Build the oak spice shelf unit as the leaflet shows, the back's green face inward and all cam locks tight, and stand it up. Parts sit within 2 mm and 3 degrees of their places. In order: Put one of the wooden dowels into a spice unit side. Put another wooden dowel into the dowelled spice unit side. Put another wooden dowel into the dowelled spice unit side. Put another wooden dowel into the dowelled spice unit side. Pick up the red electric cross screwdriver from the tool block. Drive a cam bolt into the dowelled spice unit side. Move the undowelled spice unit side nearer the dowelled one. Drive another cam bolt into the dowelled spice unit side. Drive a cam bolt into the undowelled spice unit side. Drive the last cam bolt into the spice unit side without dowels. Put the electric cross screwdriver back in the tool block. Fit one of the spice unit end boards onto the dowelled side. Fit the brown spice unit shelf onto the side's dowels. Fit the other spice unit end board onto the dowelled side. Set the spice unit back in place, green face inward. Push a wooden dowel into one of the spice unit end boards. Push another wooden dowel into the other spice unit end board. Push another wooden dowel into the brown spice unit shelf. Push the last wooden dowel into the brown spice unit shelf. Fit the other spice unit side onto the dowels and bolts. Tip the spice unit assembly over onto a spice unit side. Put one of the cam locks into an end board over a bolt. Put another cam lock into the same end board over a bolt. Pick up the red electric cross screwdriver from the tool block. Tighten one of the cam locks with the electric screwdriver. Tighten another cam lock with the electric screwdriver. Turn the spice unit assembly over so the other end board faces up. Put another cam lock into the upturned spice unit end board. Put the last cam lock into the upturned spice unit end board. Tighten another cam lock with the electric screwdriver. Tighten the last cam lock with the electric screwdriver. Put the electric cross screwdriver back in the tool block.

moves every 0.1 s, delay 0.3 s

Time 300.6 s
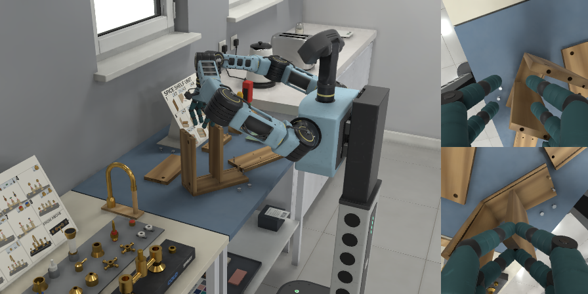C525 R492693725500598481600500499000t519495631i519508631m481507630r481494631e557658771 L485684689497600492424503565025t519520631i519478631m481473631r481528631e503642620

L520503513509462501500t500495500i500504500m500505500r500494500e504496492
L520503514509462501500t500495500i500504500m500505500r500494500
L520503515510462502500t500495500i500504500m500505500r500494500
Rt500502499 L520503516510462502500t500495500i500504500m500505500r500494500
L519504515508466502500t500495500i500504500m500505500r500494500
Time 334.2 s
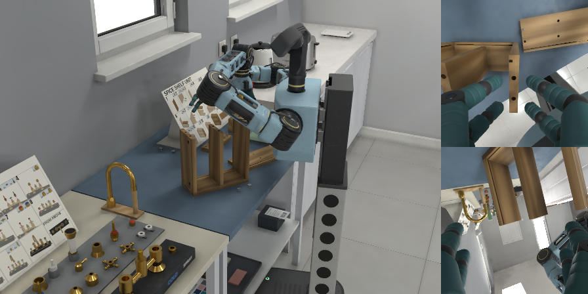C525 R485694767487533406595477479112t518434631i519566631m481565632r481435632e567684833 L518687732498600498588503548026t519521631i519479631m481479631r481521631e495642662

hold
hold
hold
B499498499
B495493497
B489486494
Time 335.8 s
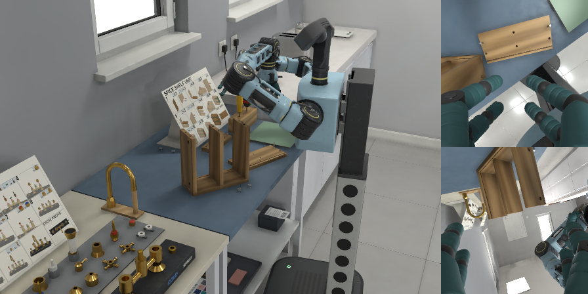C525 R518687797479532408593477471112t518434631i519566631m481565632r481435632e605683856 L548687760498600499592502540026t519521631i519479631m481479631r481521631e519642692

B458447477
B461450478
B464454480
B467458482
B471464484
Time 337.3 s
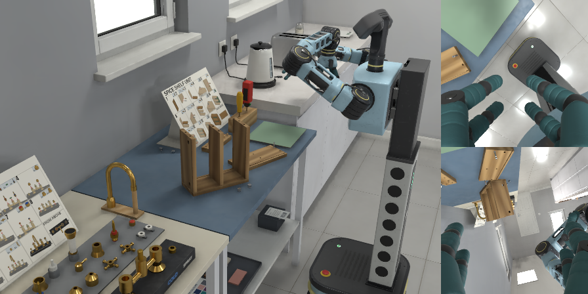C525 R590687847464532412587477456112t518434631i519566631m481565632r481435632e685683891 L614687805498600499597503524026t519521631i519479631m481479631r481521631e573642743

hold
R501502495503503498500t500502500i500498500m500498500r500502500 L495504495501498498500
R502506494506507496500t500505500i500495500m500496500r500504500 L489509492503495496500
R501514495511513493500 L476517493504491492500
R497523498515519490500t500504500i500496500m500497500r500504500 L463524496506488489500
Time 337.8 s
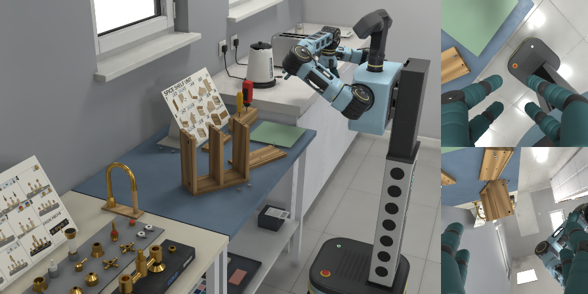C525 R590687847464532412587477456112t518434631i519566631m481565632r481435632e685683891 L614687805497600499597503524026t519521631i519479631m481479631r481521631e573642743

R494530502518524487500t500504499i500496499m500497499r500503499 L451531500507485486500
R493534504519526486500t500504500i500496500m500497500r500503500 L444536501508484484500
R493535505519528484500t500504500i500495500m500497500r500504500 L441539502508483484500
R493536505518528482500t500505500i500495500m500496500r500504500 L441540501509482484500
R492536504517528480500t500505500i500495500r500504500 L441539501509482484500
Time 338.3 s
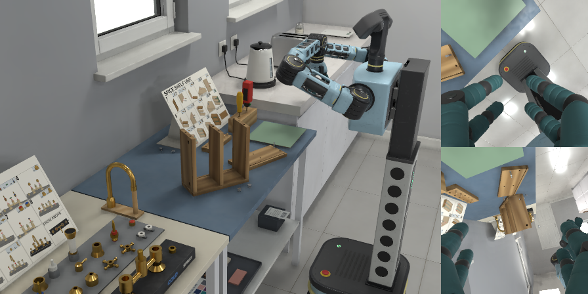C525 R589695846453550427573477436104t518440631i519560631m481561632r481440632e690681891 L603694804509599506592489536026t519521631i519479631m481479631r481521631e565650733

R491535505515529479500t500504500i500495500m500497500r500504500 L441539501510482485500e493536467
R490536505514529478500t500505500i500495500m500497500r500504500 L441540501512482486500e496535471
R490536506512529477500t500505500i500495500m500496500r500504500 L441540501513482487500e498535472
R490537505510529476500t500505500i500495500r500504500 L441540501515481488500e501536476
R490538505508529475500t500505500i500495500m500497500r500504500 L441540501515481488500e503535480
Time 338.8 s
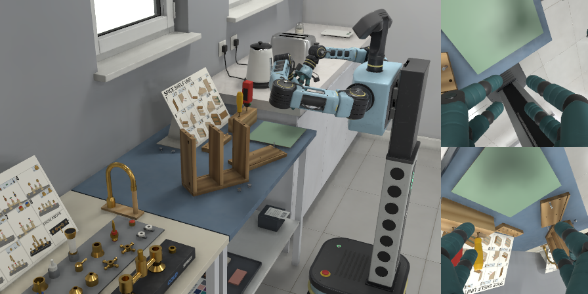C525 R586711850448578464536482408090t519447631i519553631m481556632r481445631e686681891 L579711806530593523575462555026t519521631i519479631m481479631r481521631e558668717

R490537506505529474500t500505500i500495500m500497500r500504500 L441539502516481489500e504534486
R490538506503529474500t500505500i500495500m500496500r500504500 L442539502515482489500e504533495
R491536506502528475500t500505500i500495500r500504500 L447537502514483490500
R492535505501525477500t500505500i500495500m500496500r500504500 L455534501512485492500
R495532504501518483500t500505500i500495500m500496500r500504500 L469531501509489495500
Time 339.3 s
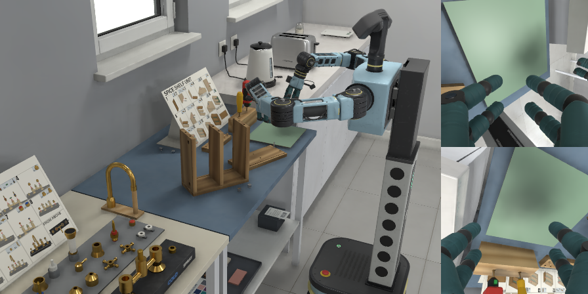C525 R581728853470595493490490401076t519454631i519546631m481551632r481451631e666684890 L554728807537578550549438561026t519521631i519479631m481479631r481521631e558683707

R498531502501511490500t500505500i500495500r500504500 L483529501506494497500
R500527501t500505500i500495500m500496500r500504500 L493526501503497499500
R501524500500502499500t500505500i500495500m500496500r500504500 L499522501
R502515500t500505500i500495500r500504500 L501514501
Rt500505500i500495500m500496500r500504500
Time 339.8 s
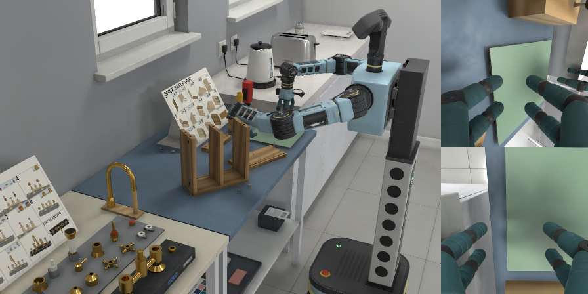C525 R578743856499600500457500410062t519462631i519540631m481546632r481456631e650689885 L536743808535565568529424558026t519521631i519479631m481479631r481521631e560695708

R501502500t500505500i500495500m500496500r500504500
Rt500505500i500495500m500496500r500504500
Rt500505500i500495500m500496500r500505500
Rt500505500i500495500m500496500r500505500
Rt500505500i500495500m500495500r500505500
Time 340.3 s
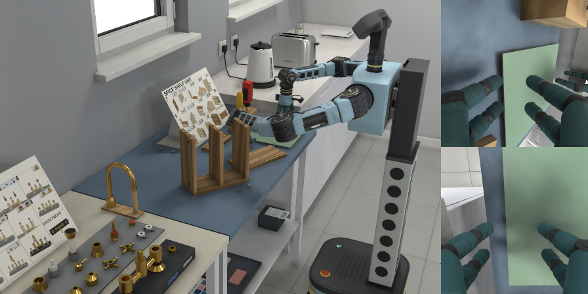C525 R578749856500600500455500411047t519469631i519533631m481541632r481461631e650691884 L535749808534564569529423557026t519521631i519479631m481479631r481521631e561698710

Rt500505500i500495500r500505500
R501499500t500505500i500495500m500495500r500505500 L501499501
Rt500505500i500495500m500495500r500505500
Rt500505500i500495500m500495500r500506500
Rt500505500i500495500m500495500r500506500
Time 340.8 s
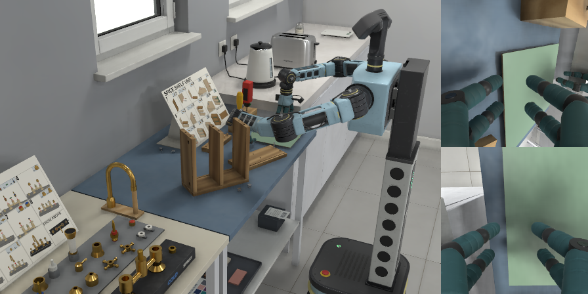C525 R578749856500600500455500411033t519477631i519526631m481536632r481467631e650691884 L535749808534564569529423557026t519521631i519479631m481479631r481521631e561698710

Rt500505500i500495500m500494500r500506500
Rt500505500i500495500m500494500r500506500
Rt500505500i500495500m500494500r500506500
Rt500505500i500495500m500494500r500506500
Rt500505500i500495500m500494500r500506500
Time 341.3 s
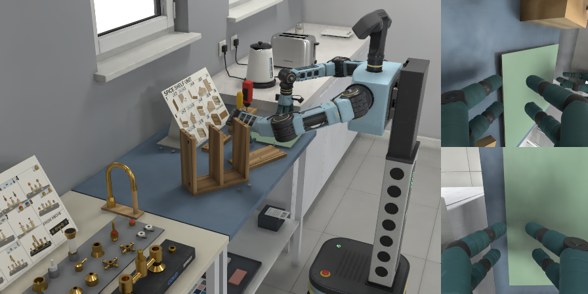C525 R578749856500600500455500411019t519484631i519519631m481529632r481475632e650691884 L535749809534564569529423557026t519521631i519479631m481479631r481521631e561698710

Rt500505500i500495500m500494500r500506500
Rt500505500i500495500m500494500r500506500
Rt500504500i500495500m500494500r500506500
Ri500495500m500494500r500506500
Ri500495500m500494500r500506500
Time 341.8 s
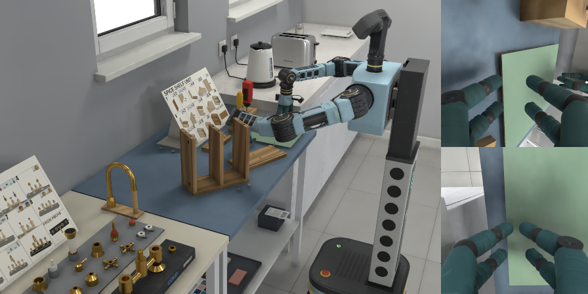C525 R578749856500600500455500411004t519492631i519512631m481521632r481483632e650691884 L535749809534564569529423557026t519521631i519479631m481479631r481521631e561698710

Ri500495500m500494500r500506500
Rm500494499r500506499
Ri500496499m500494499
Rm500494499
Rt500503499i500495498m500498499r500502499
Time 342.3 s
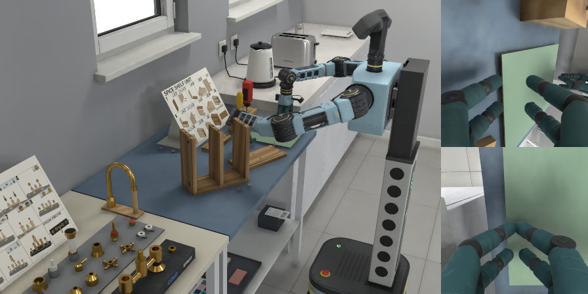C525 R578749856500600500455500411000t519495632i519508632m481512632r481492632e650691884 L535749809534564569529423557026t519521631i519479631m481479631r481521631e561698710

Rt500505498i500492497m500496498r500505498
hold
hold
Rt500504498i500493497
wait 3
Rm500496498
hold
Ri500494497
Rt500503498
hold
R501501500i500494497
R500506500 L500499498
R500511499i500495497
R499513499t500503498
R500512499
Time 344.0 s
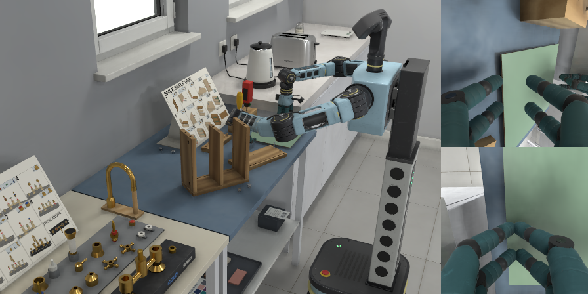C525 R578749856500600500455500411000t519494631i519506632m481508631r481495631e650691884 L535749809534564569529423557026t519521631i519479631m481479631r481521631e561698710

R500510499
R501507499
R501506499
R501505499t500502499i500496498
R501507500r500504498
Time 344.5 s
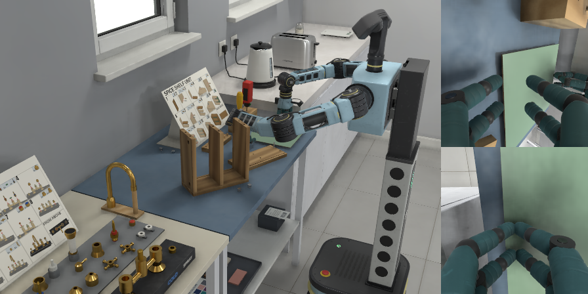C525 R578754856500600500455500411000t519494631i519506631m481508631r481495631e649693883 L535749808534564569529423557026t519521631i519479631m481479631r481521631e561698710

R501506500
R501505500m500497499
hold
Rr500504498
hold
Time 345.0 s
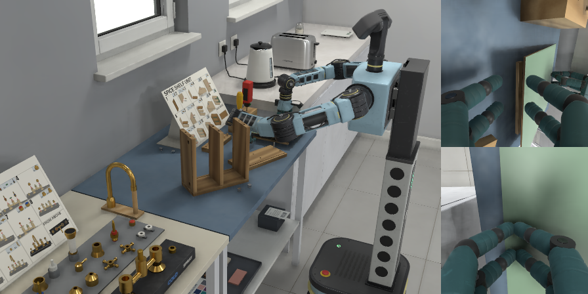C525 R578756856500600500455500411000t519493631i519506630m481508630r481495631e649694883 L535748808534564569529423557026t519521631i519479631m481479631r481521631e561698710

Rt500502499i500498499
Rm500498499r500504498
hold
L501500502
L504500508
R501503500t500502499 L508501515
Rr500503498 L512503521
L513505524
Rm500499500 L513506524
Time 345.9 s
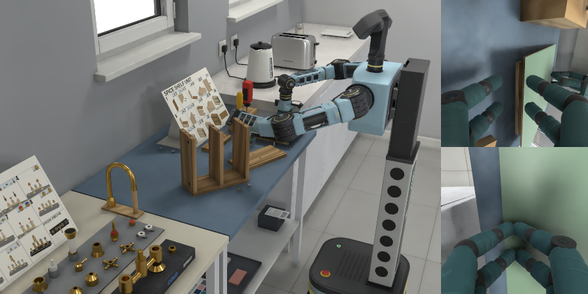C525 R578756856500600500455500411000t519493631i519505630m481507629r481495631e649694883 L535749809534564569529423557026t519521631i519479631m481479631r481521631e561698711

Ri500499499 L511505520
L507503513
Rt500501499 L504501506
hold
hold
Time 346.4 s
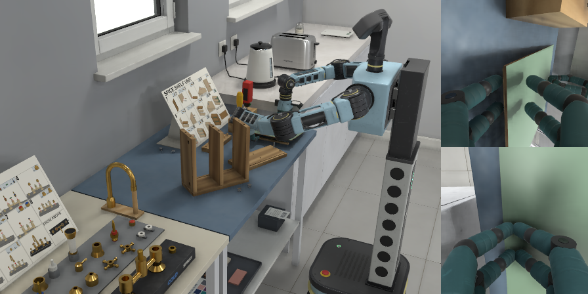C525 R578756856500600500455500411000t519493630i519505630m481507629r481494630e649694883 L540751818534564569529423557026t519521631i519479631m481479631r481521631e561699717

hold
Rm500499500 Lt500496501i500505500m500506500r500496501
hold
Lt500495500i500505500m500506500r500496500
Lt500494500i500506500m500506500r500494500
Rr500503499 Lt500494500i500505500m500506500r500494500
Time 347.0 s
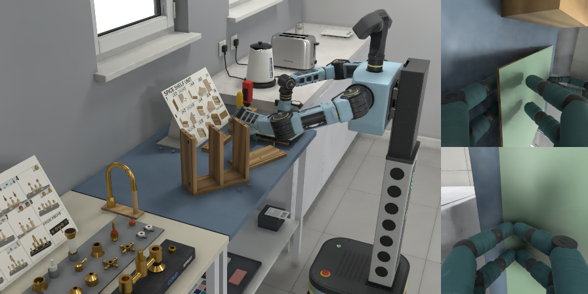C525 R578756856500600500455500411000t519492630i519506629m481507629r481494630e649694883 L541751820534564569529423557023t519519631i519480631m481481631r481519631e561699718

Lt500494500i500505500m500506500
Lt500494500i500506500m500506500r500495500
Rt500502500i500498500 Lt500499500i500505500m500506500r500494500
Li500506500m500506500r500494500
Lt500497499i500503499m500504499r500497499
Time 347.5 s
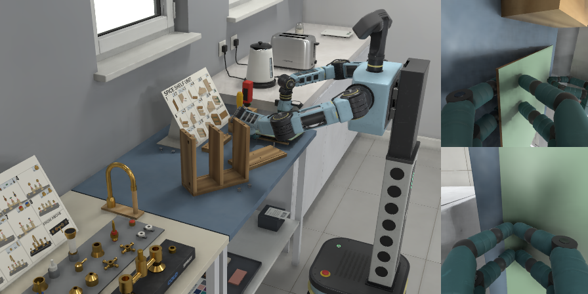C525 R578756856500600500455500411000t519492630i519506629m481507629r481494630e649694883 L541751820534564569529423557007t519511632i519488631m481490631r481512631e561699718

Rt500502499 Lt500484492i500518490m500520489r500481489
Lt500474485i500532478m500533476r500466476
Lt500470480i500538468m500540466r500460467
Lt500472482i500538469m500539467r500461469
Lr500463470
hold
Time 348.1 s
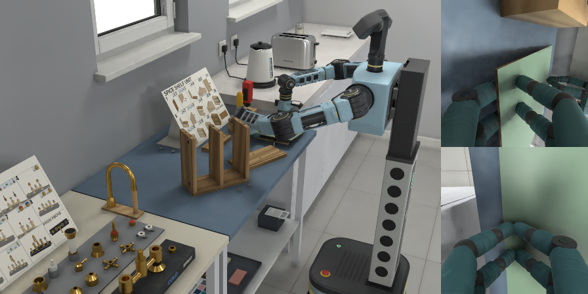C525 R578756856500600500455500411000t519493630i519506629m481507629r481494630e649694883 L541751820534564569529423557000t519507630i519493631m481494631r481507630e561699718

hold
R501496500 L501493501
R501488500 L502485503
R501474500i500498499e497487502 L504476506
R501461499 L506471508
R502455499t500498501i500503501m500500501r500499501 L507466509t500474484m500539467r500464472
R501455499 L506463510
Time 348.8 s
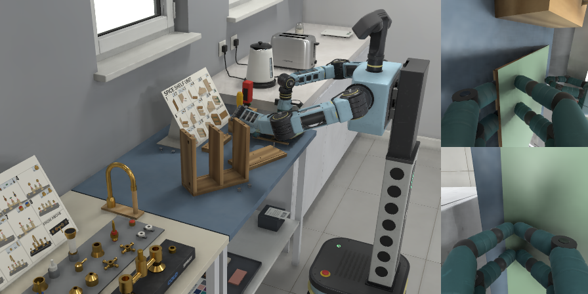C525 R578754856500600500455500411000t519493630i519506630m481508630r481495630e649694883 L541748821534564569529423557000t519507630i519493630m481494631r481507630e561699718

R501463500i500502501 L506458510
R500473499t500501500i500500501m500498500r500501500 L506455510r500463471e496477505
R501485499t500502500i500499500m500497500 L506460508
Rt500502498i500495497m500495497r500507496 L505469506i500535472m500537469r500462470
Rt500513492i500479487m500478487r500523486 L503481503
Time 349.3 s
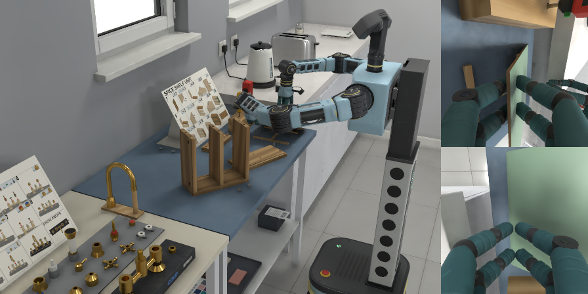C525 R578737856500600500455500411001t519491631i519509631m481509631r481493631e649687885 L543733825534564569529423557000t519507630i519495629m481495630r481508630e559692719

Rt500522485i500466474m500466474r500536473 Lt500473482i500534473m500535470r500461468
Rt500522485i500468474m500466473r500535472
Rt500515491i500476483m500474482r500527481
Rt500508495i500484490m500482489r500519488
Rt500502499i500493496m500492495r500509494 Li500533474m500535471
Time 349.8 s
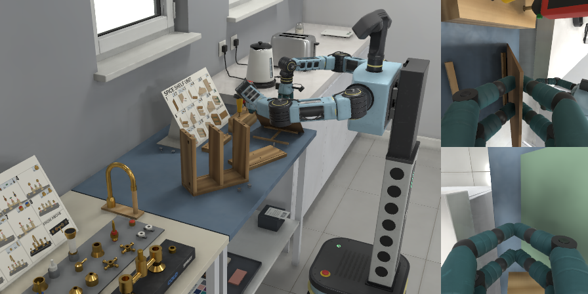C525 R578735856500600500455500411000t519495628i519505629m481506630r481496630e649685885 L544723827534564569529424558000t519508630i519496629m481496629r481508631e558686720

Rt500496501i500503500m500501499r500500499
Rr500500499
Ri500503501 L501500499
Rt500504498i500494497m500493496r500508496
Rt500516492i500477487m500477486r500523485
Rt500525485i500466473m500466473r500534471
Rt500521487i500470477m500469476r500530474
Rt500514492i500478485m500477484r500523483
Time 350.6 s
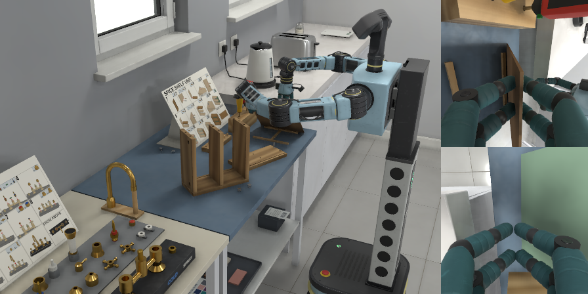C525 R578735856500600500455500411000t519491629i519507629m481508629r481495629e649686885 L544723827534564569529423557000t519508630i519496629m481496629r481508631e558686720

Rt500508496i500486491m500486491r500514490 Li500533475m500535472r500460467
Rt500502499i500495497m500495496r500505496
Rt500496502i500504502m500504501r500496501
Rt500496502i500504502
hold
Rt500505498i500493496m500492497r500508496
R501498499t500517491i500476485m500476486r500524485 L502498499
R501495499t500526483i500465471m500465472r500535471e498496499 L502495499e500496502
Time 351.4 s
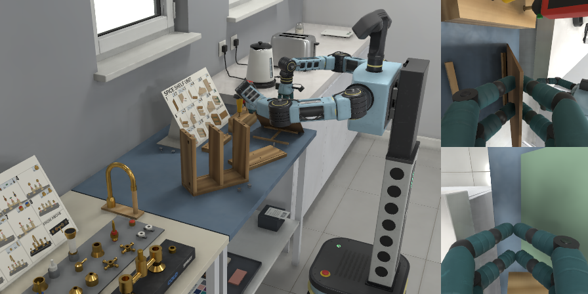C525 R578735856500600500455500411000t519491629i519507629m481509628r481493628e649686885 L544723827534564569529423557000t519508630i519496629m481496629r481508631e558686720

R501489499t500519487i500473479m500472479r500528478e498490499 L501490499t499472482i500532476m500534472r500460466e500490502
R501483499t500513493i500481488m500480487r500520487e498483499 L501483499e500484502
R501477499t500506497i500490494m500489494r500511493e498478499 L501476499e500479502
R501471500t500499500i500499499m500498499r500502499e498475499 L501470499e500475502
R501469500t500496502i500505502m500504502r500496502e498473499 L501468498e500473502
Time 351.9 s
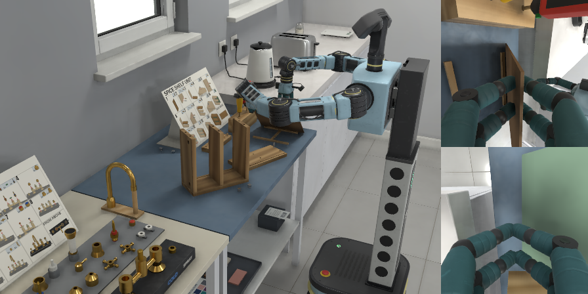C525 R578733856500600500455500411000t519494628i519504627m481506627r481496627e649684885 L544722827534564569529423557000t519508630i519496629m481496629r481508631e558685720

R501469500t500496502i500505502m500504502r500496502e498472499 L501469498e500472502
R501470499e498471499 L501469499e500472502
R501472499t500510495i500486493m500486492r500514492e498473499 L501472499e500474502
R501474499t500521488i500471480m500470480r500530479e498475499 L501474499e500476502
R501476499t500525483i500466472m500466472r500534471e498477499 L501476499500500499500t500472482i500532477m500534473r500460465e500477502
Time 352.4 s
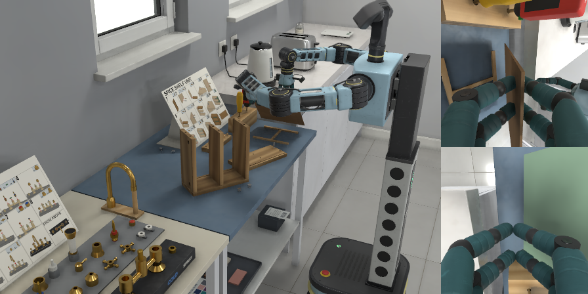C525 R578722856500600500455500411001t519490629i519507628m481509629r481493629e649674885 L544711827534564569529424557000t518508630i519496629m481496629r481508631e558674720

R501478499t500518489i500475481m500474481r500526480e498479499 L501478499e500479502
R501480499t500511494i500483489m500482488r500518488e498481499 L501479499e501482502
R501477499t500505498i500492496m500491495r500509495e498479499 L501477499e501480502
R501476499t500498501i500501501m500501500r500499500e498477499 L501475499e501477502
R501474499t500496502i500506502m500505502r500495502e498474499 L501474499e500475502
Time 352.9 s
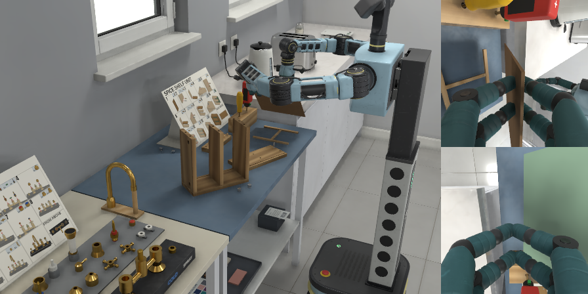C525 R578711856500600500455500411000t519494627i519503626m481506627r481497627e649663885 L544700827534564569529423558000t519508630i519496629m481496629r481508631e558663720

R501477499i500505502m500504502r500496502e498477499 L501476499e500477502
R501478499e498479499 L501477499e500480502
R501480499t500509496i500488494m500486494r500513493e498481499 L501480499e501481501
R501479499t500520488i500472481m500471481r500529480e498479499 L501479499i500531478r500459464e501480502
R501475499t500525483i500465472m500465472r500534471e498476499 L501475499e501478502
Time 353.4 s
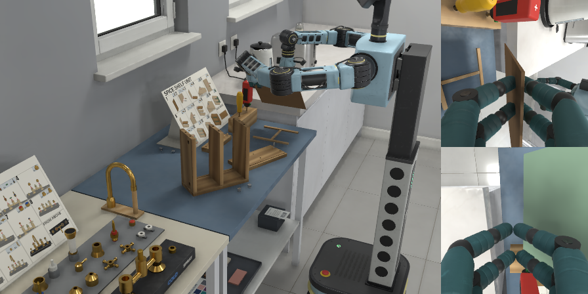C525 R578701856500600500455500411001t519490629i519508628m481510628r481493628e649653885 L544690827534564569529423558000t519508630i519496629m481496629r481508631e558654720

R501474499t500519488i500473479m500472478r500528478e498475499 L501474499e501476502
R501472499t500512493i500481487m500480486r500520486e498474499 L502472499e500474502
R501475499t500506497i500489494m500488493r500512493e498476499 L502475499e500476502
R501478500t500500501i500498500m500498499r500502499e498478499 L501477499e501478501
R501484500t500495502i500506502m500504502r500495502e499480499 L501483499e501481502
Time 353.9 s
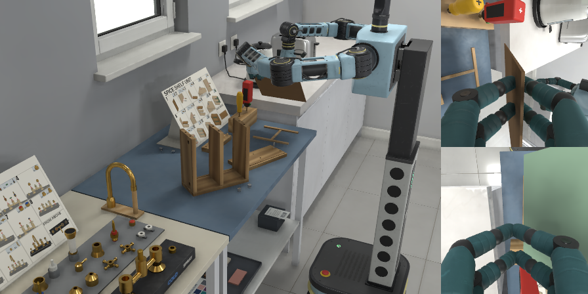C525 R578692856500600500455500411000t519494627i519504626m481506627r481497627e649644885 L544681827534564569529423558000t519508630i519496629m481496629r481508631e558644720

R501490499t500496502i500506502m500504502 L501489499
hold
Rt500507498i500491496m500490496r500510496 Lt500472481i500531479m500534474r500459463
Rt500519490i500474484m500474484r500526484
Rt500526483i500465472m500464471r500535471
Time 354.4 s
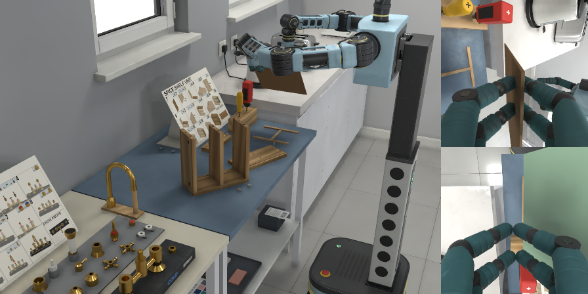C525 R578684856500600500455500411001t519490629i519507628m481509628r481493628e649634885 L544672827534564569529423558000t519508630i519496629m481496629r481508631e558635720

Rt500519488i500473480m500471478r500529478
Rt500513493i500481488m500478486r500521486
Rt500506497i500490494m500487493r500512493
Rt501500500i500499500m500496499r500503499
Rt500495502i500506503m500504502r500496502
Rr500496502
hold
Rt500508497i500490495m500488494r500511494 Lr500459461
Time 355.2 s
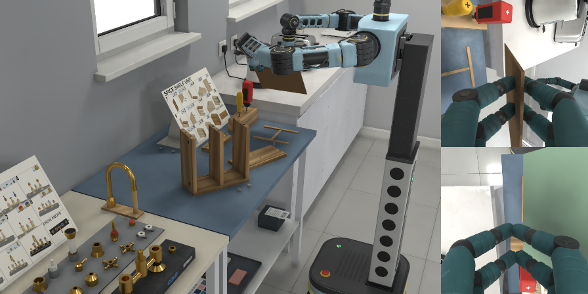C525 R578683856500600500455500411000t519493628i519504626m481507628r481496627e649634885 L544672827534564568529423558000t519508630i519496629m481496629r481508631e558635720

Rt500520489i500473482m500472482r500527481
Rt500526483i500465472m500465471r500534471
Rt500519488i500473480m500472479r500528479
Rt500512493i500482488m500480487r500520487
Rt500506497i500490494m500489493r500511493
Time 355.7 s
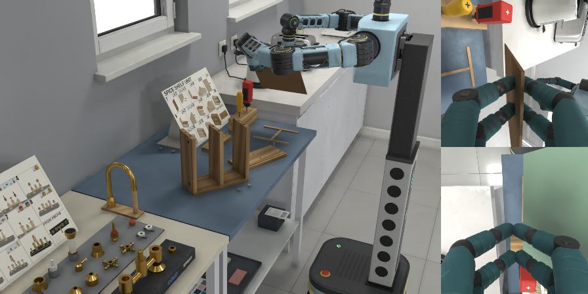C525 R578683856500600500455500411000t519493628i519504627m481507628r481496627e649634885 L544672827534564568529423558000t519508630i519496629m481496630r481508631e558635720

Rt500499501i500499500m500498499r500502499
Rt500495502i500506503m500504502r500496502
Rm500504502r500496502 Li500530480m500533475
hold
Rt500510495i500486492m500486492r500514492
Rt500522488i500471479m500470479r500529479
Rt500526484i500466472m500466472r500534472
Rt500518490i500475482m500474481r500526481
R503496503t500511494i500484490m500482489r500517489 L501497497500497500500
